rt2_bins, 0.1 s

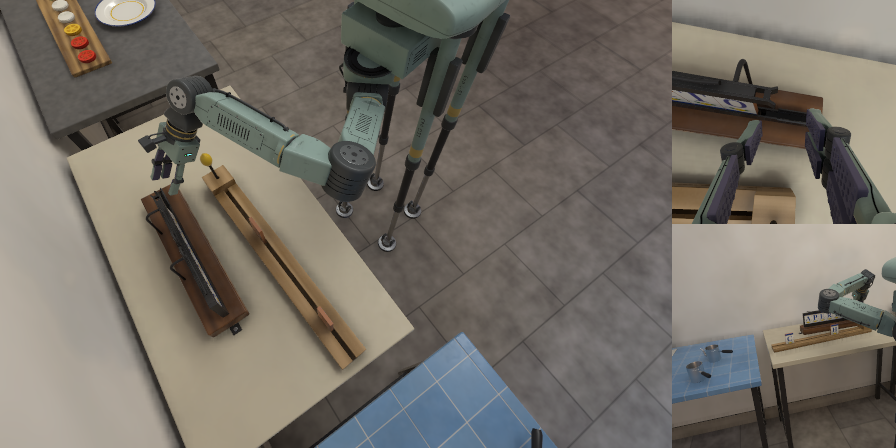R 762 -194 141, 55 -14 -82, -10 -99 10, 46. Base. Camera 839 435 864, -33 -30 -90, -67 74 0

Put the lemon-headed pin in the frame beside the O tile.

0 121 130 135 105 137 161 157 128 128 128
